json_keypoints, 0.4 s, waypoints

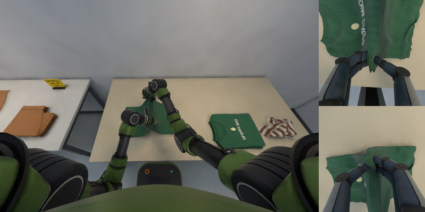R 624 75 960, 26 0 -96, 3 -100 1, 2, tips 0 -9 142, 12 10 145, -12 10 145. L 412 70 960, 26 -1 -96, 3 -100 2, 3, tips 0 10 142, 12 -10 144, -12 -10 144. Base. Head 0 57. Camera 103 1 1671, 54 0 -84, 0 -100 0
{"right": {"points": [591.9, 74.9, 1075.5, 623.4, 85.6, 959.6, 624.1, 63.8, 959.9], "thumb": [0.0, -8.9, 142.5], "index": [11.5, 9.9, 144.6], "middle": [-11.5, 10.2, 144.8]}, "left": {"points": [380.7, 71.6, 1075.5, 412.5, 58.6, 960.0, 411.8, 81.9, 959.5], "thumb": [0.0, 10.3, 142.0], "index": [11.5, -10.1, 144.4], "middle": [-11.5, -10.0, 144.2]}, "base": [0.0, 0.0, 0.000], "head": [0.001, 1.002]}

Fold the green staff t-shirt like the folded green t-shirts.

{"right": {"points": [577.8, 106.7, 1113.8, 627.5, 116.8, 1004.6, 628.1, 96.8, 1004.9], "thumb": [0.0, 14.3, 129.4], "index": [11.5, -9.1, 135.6], "middle": [-11.5, -8.7, 135.8]}, "left": {"points": [366.5, 104.6, 1114.0, 416.3, 93.9, 1004.9, 415.6, 113.9, 1004.4], "thumb": [0.0, -11.5, 129.1], "index": [11.5, 7.3, 136.3], "middle": [-11.5, 8.2, 135.5]}, "base": [-0.3, 0.1, 0.000], "head": [-0.001, 1.003]}
